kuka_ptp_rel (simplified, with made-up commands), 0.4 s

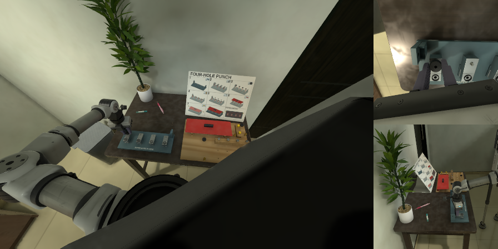R joints -52 91 108 89 88 71 163, 783 89 60, 0 0 -100, -34 -94 0, 25. Torso joints 669. Camera 235 -35 702, 53 -28 -80, -47 -88 0

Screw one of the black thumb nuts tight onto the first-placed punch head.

PTP_REL {A1 0.01, A2 0.01, A3 0.01, A4 0.00, A5 0.01, A6 0.00, A7 0.62}
GRIP(39.9)
